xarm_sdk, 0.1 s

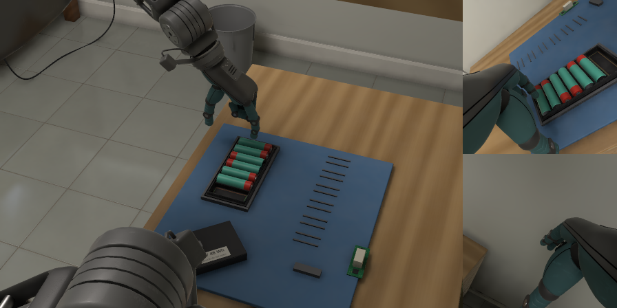R 535 -382 310, 0 0 -100, 100 0 0, 96, tips 15 -12 123, 21 106 124, 4 106 125, -13 107 122. L 223 311 55, -7 0 -100, -100 0 7, 53, tips 15 -1 125, 15 -93 125, 6 -44 74, -10 -40 66. Camera 578 -591 830, -28 70 -66, 93 36 -1
right.set_servo_cartesian([534.8, -382.4, 309.6, -180.0, 0.0, 90.0])
right.set_gripper_position(850)
right.move_thumb(14.9, -12.0, 123.1)
right.move_index(21.1, 105.6, 124.2)
right.move_middle(3.9, 106.3, 125.3)
right.move_ring(-12.6, 106.7, 121.6)
left.set_servo_cartesian([223.2, 310.5, 55.4, 176.1, 0.2, -90.0])
left.set_gripper_position(466)
left.move_thumb(14.7, -0.7, 124.6)
left.move_index(15.5, -92.9, 124.9)
left.move_middle(6.1, -43.8, 74.2)
left.move_ring(-10.0, -40.2, 66.1)

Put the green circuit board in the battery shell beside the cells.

right.set_servo_cartesian([534.9, -382.3, 309.4, -180.0, 0.0, 90.0])
left.set_servo_cartesian([236.7, 301.8, 71.6, 176.1, 0.2, -91.8])
left.set_gripper_position(316)
left.move_thumb(14.7, -11.6, 124.6)
left.move_index(14.9, -78.8, 125.5)
left.move_middle(6.1, -43.8, 74.3)
left.move_ring(-10.0, -40.2, 65.5)
